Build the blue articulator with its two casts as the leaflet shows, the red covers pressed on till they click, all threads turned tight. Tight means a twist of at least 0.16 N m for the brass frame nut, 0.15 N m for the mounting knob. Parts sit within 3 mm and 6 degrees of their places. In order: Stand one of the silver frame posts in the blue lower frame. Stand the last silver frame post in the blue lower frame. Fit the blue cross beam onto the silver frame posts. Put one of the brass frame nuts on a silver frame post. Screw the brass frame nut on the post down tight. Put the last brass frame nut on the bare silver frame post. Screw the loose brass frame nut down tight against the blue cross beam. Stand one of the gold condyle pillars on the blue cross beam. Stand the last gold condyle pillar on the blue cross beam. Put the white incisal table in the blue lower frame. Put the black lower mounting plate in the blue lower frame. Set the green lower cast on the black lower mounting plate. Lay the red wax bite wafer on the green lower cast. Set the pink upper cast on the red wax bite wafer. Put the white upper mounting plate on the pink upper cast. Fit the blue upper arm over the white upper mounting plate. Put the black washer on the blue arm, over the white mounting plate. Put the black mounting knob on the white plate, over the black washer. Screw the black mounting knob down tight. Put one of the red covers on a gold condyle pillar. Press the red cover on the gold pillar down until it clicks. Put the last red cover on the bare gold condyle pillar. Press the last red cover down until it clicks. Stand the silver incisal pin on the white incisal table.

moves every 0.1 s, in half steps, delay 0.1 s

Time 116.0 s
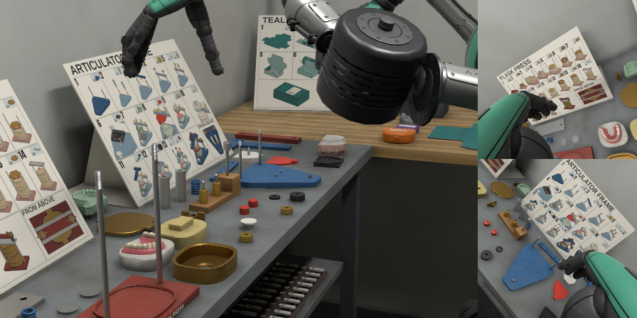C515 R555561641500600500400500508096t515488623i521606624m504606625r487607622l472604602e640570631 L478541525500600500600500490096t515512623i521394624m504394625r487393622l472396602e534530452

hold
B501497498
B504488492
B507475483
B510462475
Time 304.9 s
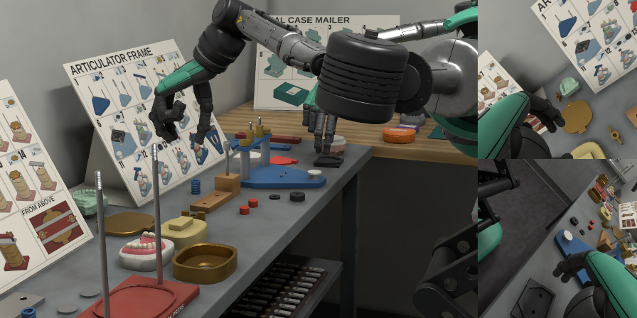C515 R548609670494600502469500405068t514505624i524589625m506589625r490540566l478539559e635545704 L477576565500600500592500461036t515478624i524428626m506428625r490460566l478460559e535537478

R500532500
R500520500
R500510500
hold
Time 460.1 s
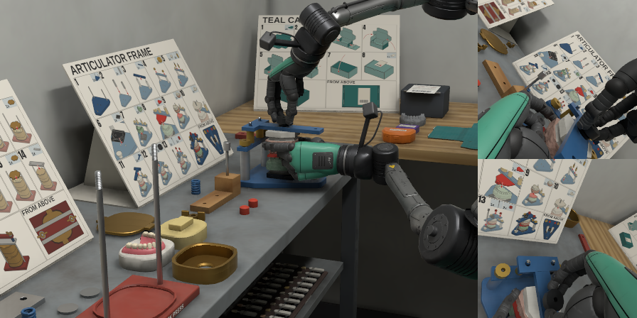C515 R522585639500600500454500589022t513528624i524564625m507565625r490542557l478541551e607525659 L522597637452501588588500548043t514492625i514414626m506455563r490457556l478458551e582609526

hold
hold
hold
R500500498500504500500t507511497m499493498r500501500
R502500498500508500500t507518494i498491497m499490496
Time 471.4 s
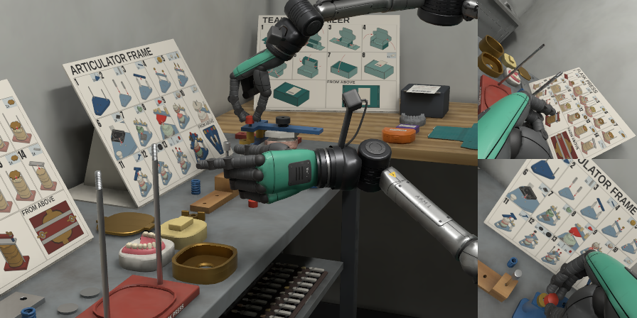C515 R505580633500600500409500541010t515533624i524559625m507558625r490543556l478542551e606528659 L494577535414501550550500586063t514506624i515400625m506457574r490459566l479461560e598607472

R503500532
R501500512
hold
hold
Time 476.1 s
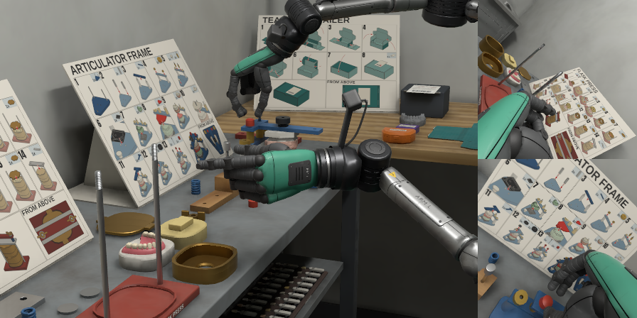C515 R505582639499600500409499541016t515531624i524562626m507563625r490540566l479539560e607529661 L494577535414501550550500586063t514506624i515400625m506457574r490459566l479461560e598606472

R498500498t500503500i500494499m500495500
R500500500t500503500i500495500m500495500
R500502500t500503500m500495500
R500504500t500503500i500496500m500495500
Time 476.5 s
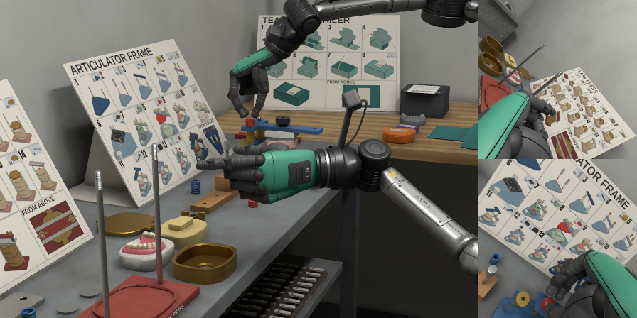C515 R504582639500600500409499541006t515535624i524555625m507556625r490540566l479539560e606529660 L494577535414501550550500586063t514506624i515400625m506457574r490459566l479461560e598606472

R500506500t500503500i500496500m500495500
R500508500t500504500
R502510500t500504500m499500500
R502510500t500504500
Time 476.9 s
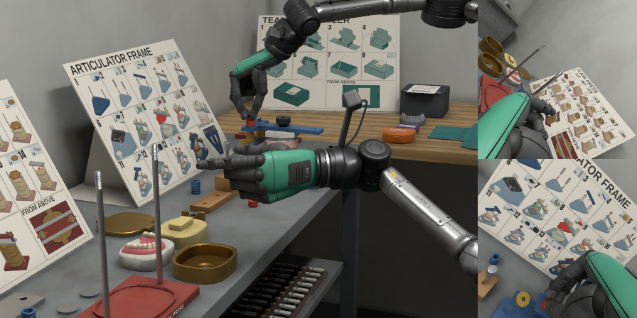C515 R504583639499600501409499541000t515538624i524551626m507551625r490540566l479539560e606530660 L494577535414501550550500586063t514506624i515400625m506457574r490459566l479461560e598606472

R502512500498500498500t500499500i500499500m500499500
R500514500t501506498i499496499m500496499r500500499l500500499
Rr500500498l500500498
Rr500500497
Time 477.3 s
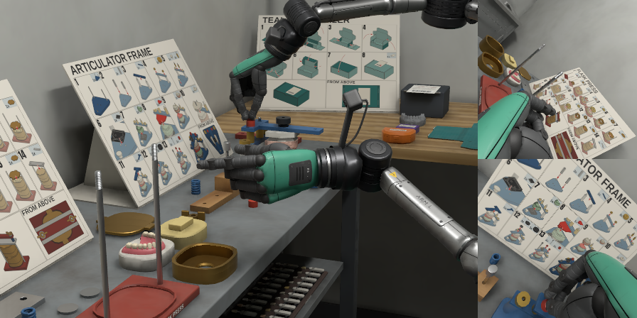C515 R504583639499600500409499541000t515539624i524549625m506552625r490540565l479539559e606530660 L494577535414501550550500586063t514506624i515400625m506457574r490459566l479461560e598606472

R502512500l500501498
hold
R502502496t500503498i500503500m500499499
R503486488t500492500i502512501m500511501r500500501l500500501
R503480466t500478501i502525501m501521501r500500502l500500502e493482487
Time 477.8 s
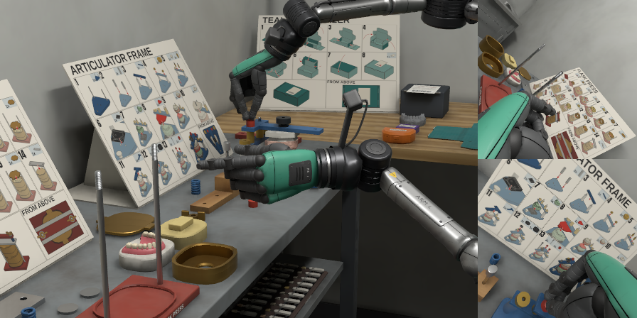C515 R504583638500600500409500541000t515540623i524550625m506552625r490540563l479540557e606530660 L494577535414501550550500586063t514506624i515400625m506457574r490459566l479461560e598607472

R501488440t500474501i500527500m500525500e486484479
R503512420i499519499m500518499r500500502e476494472
R503536414i498509499m499510500l500499501e472504470
R503550416
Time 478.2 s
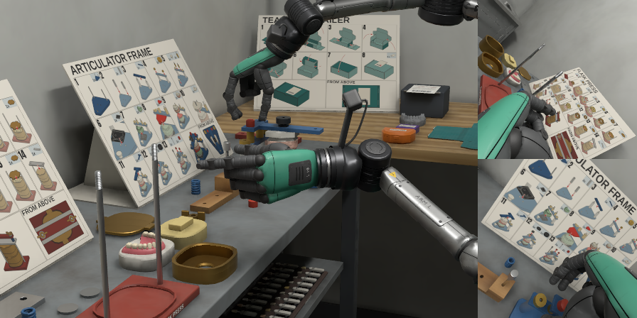C515 R505583625500600500409500541047t515515624i524578625m507578625r490540565l478540559e602528655 L494577535414501550550500586063t514506624i515400625m506457574r490459566l479461560e598607472

R503556418
R503556420i500501500
R502560424
R502558434e473520462
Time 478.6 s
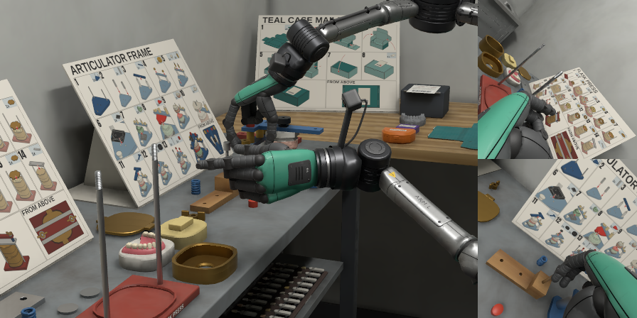C515 R506594609500600500409500541051t515514624i523579625m506580626r490540566l478539560e596533647 L494577535414501550550500586063t514506624i515400625m506457574r490459566l479461560e598607472

R502548448
R503530466
R501516486
hold
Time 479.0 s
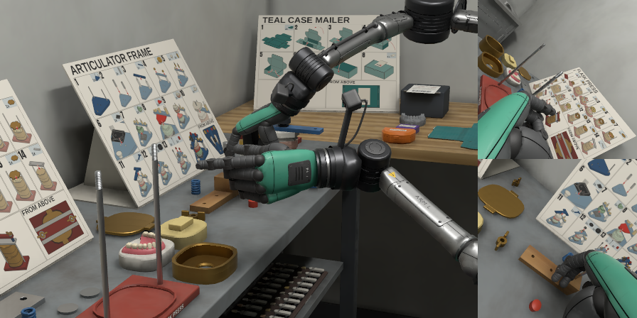C515 R506603599500600500409500541051t515513624i523580625m506580626r490540566l478539560e593535643 L494577535414501550550500586063t514506625i515400625m506457574r490459566l479461560e598607472

hold
hold
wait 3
R502518502t500506500i500495500m500494499
R502538504498498498500t500511500i500489500m500488499
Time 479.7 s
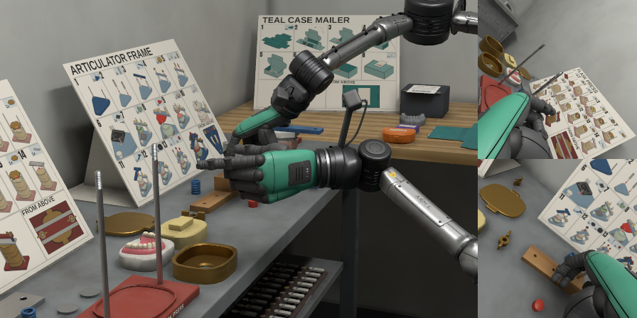C515 R506604599500600500409500541051t515514624i523580625m506580626r490540566l478539560e593536643 L494577535414501550550500586063t514506624i515400625m506457574r490459566l479461560e598607472

R502548504t500512500i500488500m500488500
R500544502498500500500t500511500i500488500m500488500
R500534498t500510500i500488500m500489500
R500520500t500509500i500495500m500495500
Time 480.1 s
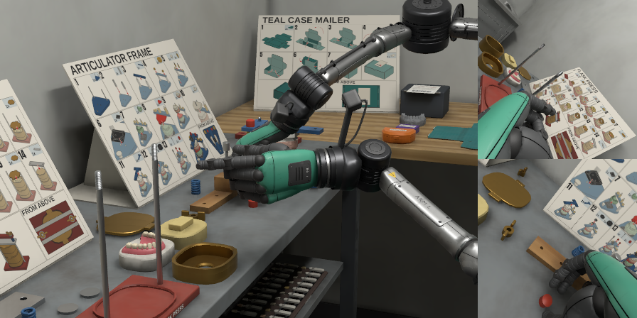C515 R506613600501600499409502541023t515527624i524566626m506565625r490540566l478539560e592541643 L494577535414501550550500586063t514506624i515400625m506457574r490459566l479461560e598607472

R500510500t500503500i500494500m500495500
Rt500503500m500497500
R500502500i500498499m500499499
Rt501508497i499497498m500498498r500500498l501501498
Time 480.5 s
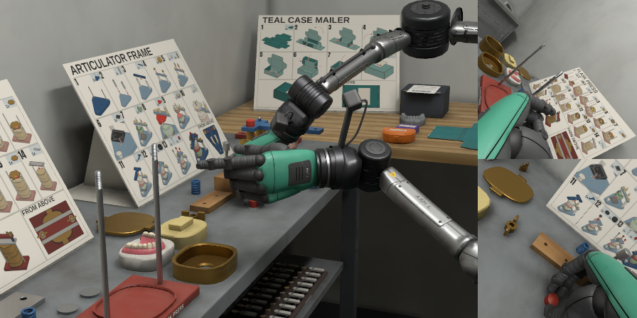C515 R506615600501600499409501541013t515532625i524559626m506560626r490540566l478539560e592542642 L494577535414501550550500586063t514506624i515400625m506457574r490459566l479461560e598607472

Rt501513496i499495498m500496498r500500497
Rt501513495m500495498l501501497
Rt501512496i499493498m500494498r500500497
Rr500500497l500500498
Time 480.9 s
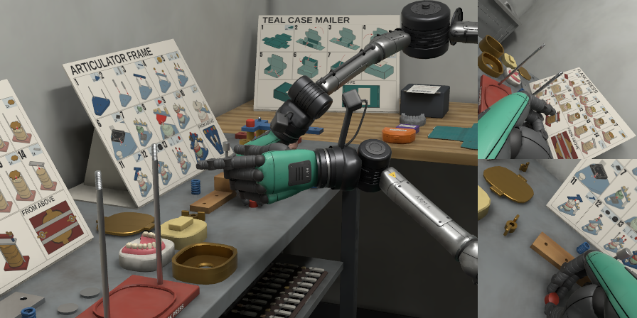C515 R506615600501600499409502541010t516535623i524560625m506560625r490540563l479540557e592542642 L494577535414501550550500586063t514506624i515400625m506457574r490459566l479461560e598607472

Rl500500498
Rr500500497l500500498
hold
Rr500501497l500501498
hold
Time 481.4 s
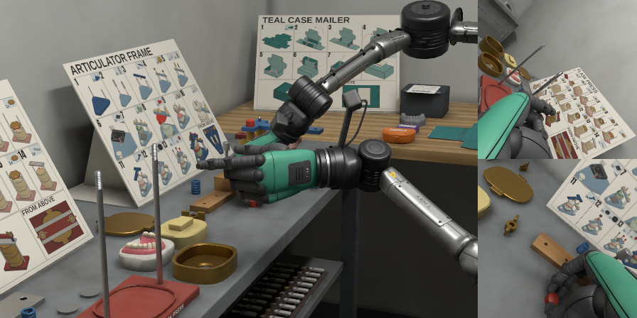C515 R506615600501600499409501541010t516534623i524559625m506560625r491540559l479540554e592542642 L494577535414501550550500586063t514506624i515400625m506457574r490459566l479461560e598607472

R500498500e500492498
R500494500r499501498l500501498
R500486500
R502476500
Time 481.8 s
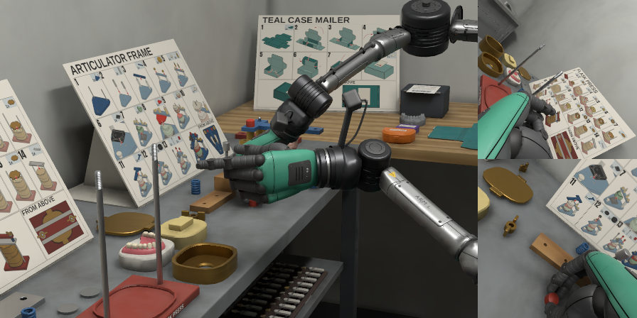C515 R506614600501600499409502541010t516534623i524559625m506560625r490542556l478542552e592540642 L494577535414501550550500586063t514506624i515400625m506457574r490459566l479461560e598607472

R502460500r500502499
R502446504
R502430522
R504420543e524458530
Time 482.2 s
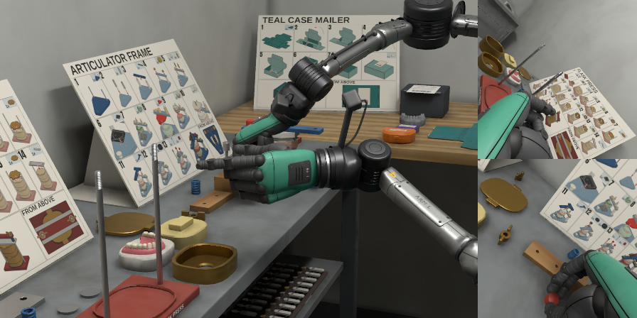C515 R506604601501600499409501541010t516534623i524559625m506560625r490543556l478542551e594536645 L494577535414501550550500586063t514506624i515400625m506457574r490459566l479461560e598607472

R506420567e533458541
R509428581e538468547
R511434587502500500500e540476548
R511438589e544478546
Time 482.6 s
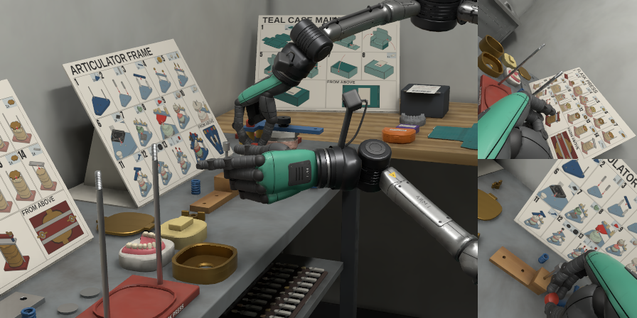C515 R508588617500600499409501541010t516535623i524559625m506560625r490543556l478542551e601529654 L494577535414501550550500586063t514506624i515400625m506457574r490459566l479461560e598607472

R510440591e543482542
R510446593e541484538
R510470597
R510492599
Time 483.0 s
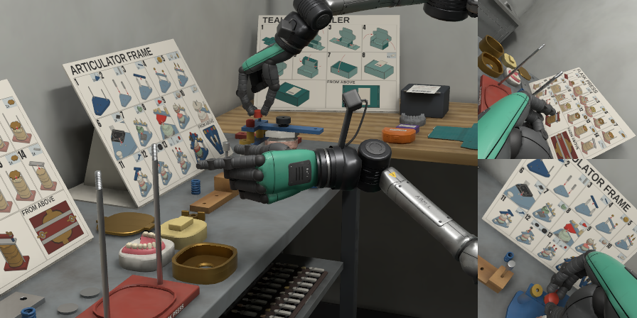C515 R510578636500600499409500541010t516535623i524559625m506560625r490543556l478542551e610526662 L494577535414501550550500586063t514506624i515400625m506457574r490459566l479461560e598607472

R509508587502500500500
R506512567
R505508537
hold
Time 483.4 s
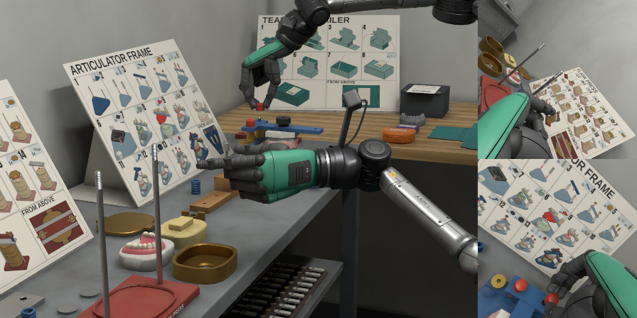C515 R511580651500600500409500541010t516535623i524559625m506560625r490543556l478542551e614529668 L494577535414501550550500586063t514506625i515400625m506457574r490459566l479461560e598607472

R500500500
hold
hold
hold
hold
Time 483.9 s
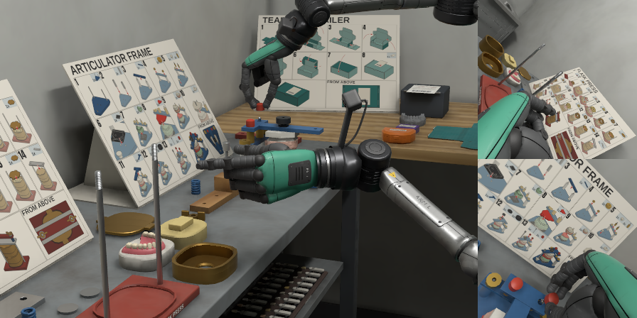C515 R511580651500600500409500541010t516535623i524559625m506560625r490543556l478542551e615529668 L494577535414501550550500586063t514506625i515400625m506457574r490459566l479461560e598607472

R500500498
R500504498500500502500
R498508500500500504500
R498508502
R500508500500500502500
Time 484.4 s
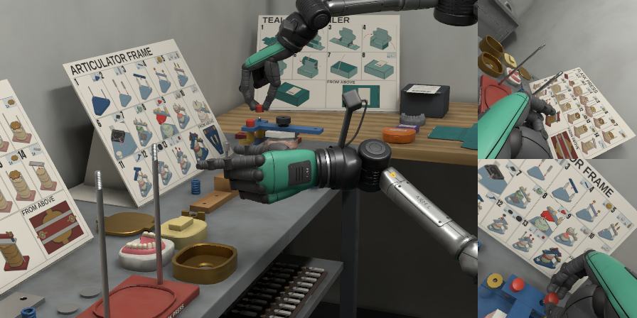C515 R510581651498600500409498541010t516535623i524559625m506560625r490543556l478542551e615530668 L494577535414501550550500586063t514506624i515400625m506457574r490459566l479461560e598607472

R500510500
R500510500
R500508500
R500506500
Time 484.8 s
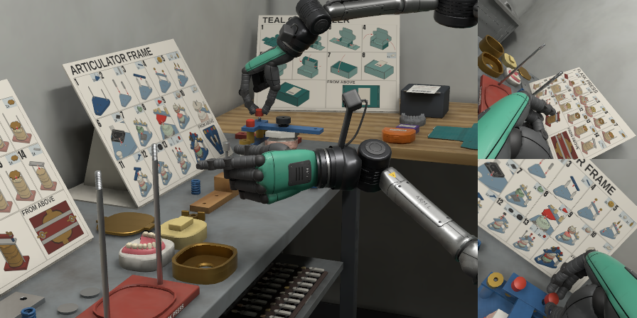C515 R510583651498600500409498541010t516535623i524559625m506560625r490543556l478542551e615531668 L494577535414501550550500586063t514506624i515400625m506457574r490459566l479461560e598607472

R502506500t500511497
R502506500
R500510500e500494498
R500510500e502500500
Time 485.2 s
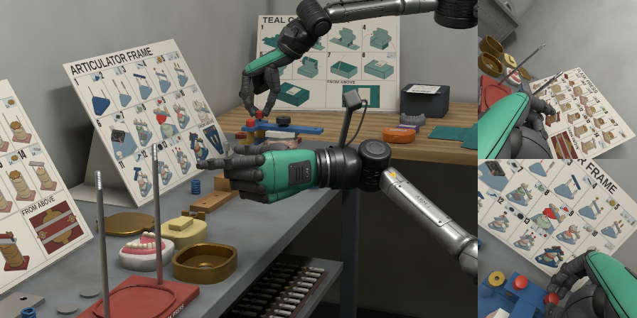C515 R510585651498600500409498541010t515534624i524559625m506559625r490543556l478542551e615531668 L494577535414501550550500586063t514506625i515400625m506457574r490459566l479461560e598607472

Re500500500
hold
hold
R500500500
Rt501510497i499494498m500495498
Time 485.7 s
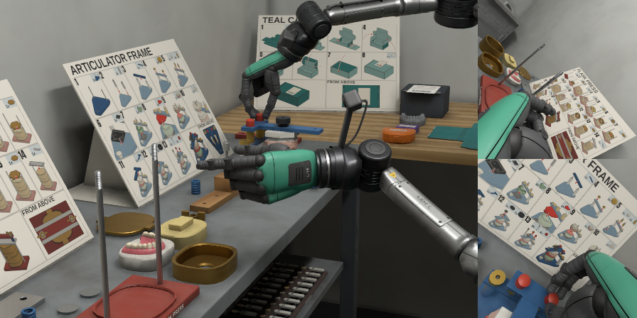C515 R510585651498600500409498541010t515534624i524559625m506559625r490543556l478542551e615531668 L494577535414501550550500586063t514506624i515400625m506457574r490459566l479461560e598607472

Rt500504499i500498499m500498499
Rt500499500i500501500m500501500
Rt500499500
Rt500498500i500502500m500502500
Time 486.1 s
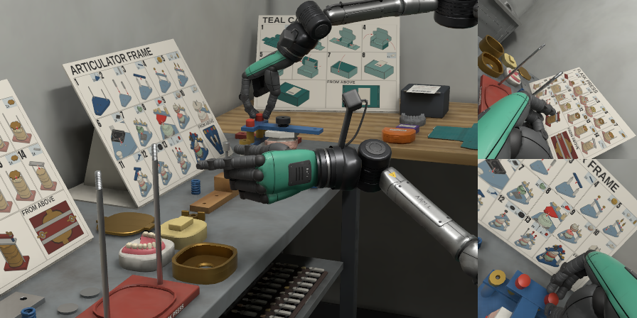C515 R510585651498600500409498541012t515533624i524560625m506560625r490543556l478542551e615531668 L494577535414501550550500586063t514506624i515400625m506457574r490459566l479461560e598607472

Rt500498500i500502500m500502500
Rt500498500i500503500m500503500
Ri500503500
Rt500499500m500502500r500499502l500500503
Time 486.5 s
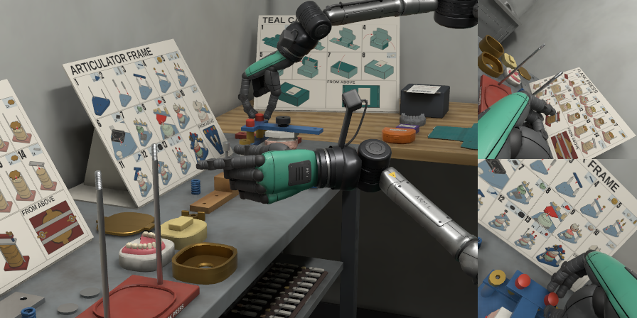C515 R510585651498600500409498541017t515530624i524563625m506563625r490543556l478542551e615531668 L494577535414501550550500586063t514506624i515400625m506457574r490459566l479461560e598607472

Rt500499500r500498506l501498505
Rr500498504l500499503
R500496500r500498506l501498505
R500492500r500499505
